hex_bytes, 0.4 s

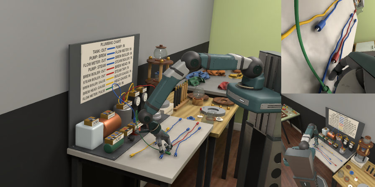R 184 772 1606, 32 86 -39, 62 12 77, 16, tips 17 25 107, 17 69 108, 7 43 74. Base. Camera 777, 2 27 96, 100 -6 0

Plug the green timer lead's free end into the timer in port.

7638007C07E57FA7D3DBA7FF80D8048057E27FF800800800800800800
